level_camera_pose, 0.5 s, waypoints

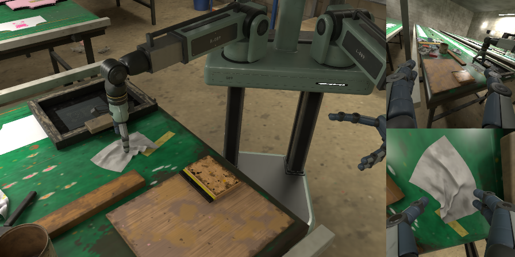R -229 692 865, -2 100 1, -33 -1 94, 86, tips 0 -52 146, 12 51 147, -12 51 146. L 374 508 633, -98 10 -18, -20 -19 96, 126, tips 0 75 145, 12 -74 147, -12 -74 147. Camera 747, 0 60 80, 100 0 0
R443673466498600501467499594086t500500500i500500500m500500500 L593627408402510482480481596126t500500500i500500500m500500500

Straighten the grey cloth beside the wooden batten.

R436674457498600500428499570085t500501500
